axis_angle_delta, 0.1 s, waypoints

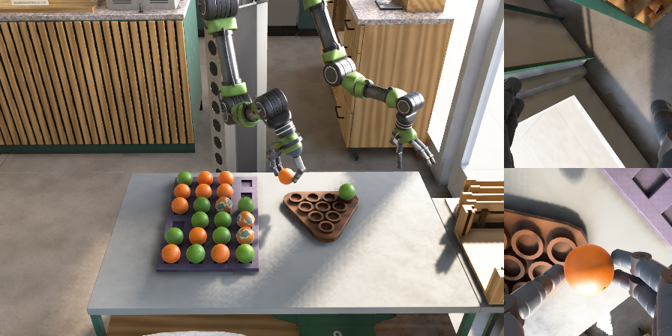R 592 -338 859, -1 0 -100, -99 -16 1, 45, tips 0 -31 145, 12 31 146, -12 31 146. L 687 221 704, 57 0 -82, -82 0 -57, 126, tips 0 75 145, 12 -74 147, -12 -74 147. Camera 1500 -1181 1781, -64 50 -59, 62 79 -1

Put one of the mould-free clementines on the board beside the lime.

right position: 6.4 3.0 1.0; rotation: -0.10 -0.33 0.94 1.5; gripper: 3.0; thumb: 0.0 0.5 -0.1; index: 0.0 -0.4 0.0; middle: 0.0 -0.5 -0.1
left position: 0.0 0.0 0.0; rotation: -0.89 0.45 -0.04 0.5
